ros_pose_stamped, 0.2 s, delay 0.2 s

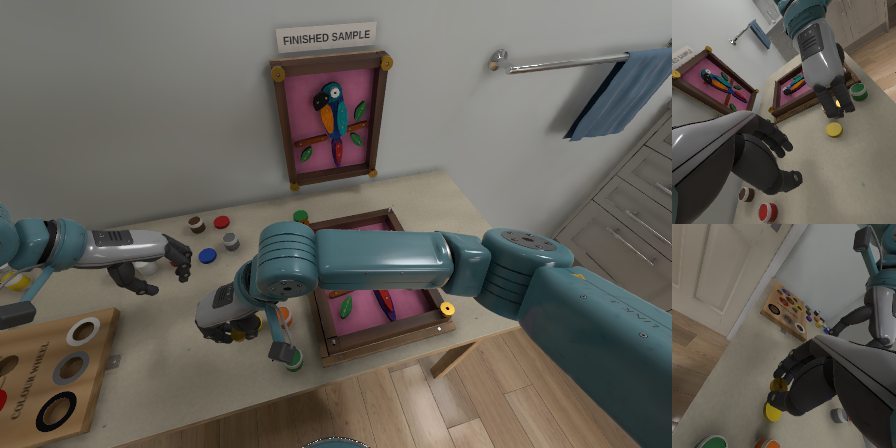R 328 159 99, 0 0 -100, 4 100 0, 18, tips 15 30 124, 23 62 125, 6 64 125. L 398 284 145, 0 0 -100, -64 77 0, 31, tips 15 -24 124, 24 -70 125, 7 -70 125. Base. Head 0 49. Camera 164 0 555, 66 0 -75, 0 -100 0
right_pose: {position: {x: 0.3282, y: 0.1595, z: 0.0990}, orientation: {x: -0.020, y: -1.000, z: 0.000, w: 0.002}}
right_gripper: {position: 0.0184}
right_thumb: {thumb_x: 0.0153, thumb_y: 0.0295, thumb_z: 0.1241}
right_index: {index_x: 0.0234, index_y: 0.0621, index_z: 0.1252}
right_middle: {middle_x: 0.0058, middle_y: 0.0636, middle_z: 0.1248}
left_pose: {position: {x: 0.3983, y: 0.2844, z: 0.1447}, orientation: {x: -0.342, y: 0.940, z: -0.001, w: 0.001}}
left_gripper: {position: 0.0309}
left_thumb: {thumb_x: 0.0148, thumb_y: -0.0240, thumb_z: 0.1245}
left_index: {index_x: 0.0236, index_y: -0.0696, index_z: 0.1254}
left_middle: {middle_x: 0.0065, middle_y: -0.0701, middle_z: 0.1249}
base: {forward: 0.0000, left: 0.0000, turn_left: 0.000}
head: {pan: 0.000, tilt: 0.849}

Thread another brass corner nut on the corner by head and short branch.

right_pose: {position: {x: 0.4009, y: 0.0948, z: 0.1011}, orientation: {x: -0.101, y: -0.995, z: 0.003, w: 0.003}}
right_gripper: {position: 0.0029}
right_thumb: {thumb_x: 0.0143, thumb_y: 0.0355, thumb_z: 0.1221}
right_index: {index_x: 0.0231, index_y: 0.0597, index_z: 0.1242}
right_middle: {middle_x: 0.0068, middle_y: 0.0606, middle_z: 0.1238}
left_pose: {position: {x: 0.3982, y: 0.2845, z: 0.1445}, orientation: {x: -0.342, y: 0.940, z: -0.001, w: 0.001}}
left_gripper: {position: 0.0303}
left_thumb: {thumb_x: 0.0141, thumb_y: -0.0235, thumb_z: 0.1244}
left_index: {index_x: 0.0236, index_y: -0.0701, index_z: 0.1253}
left_middle: {middle_x: 0.0065, middle_y: -0.0698, middle_z: 0.1249}
head: {pan: -0.001, tilt: 0.849}
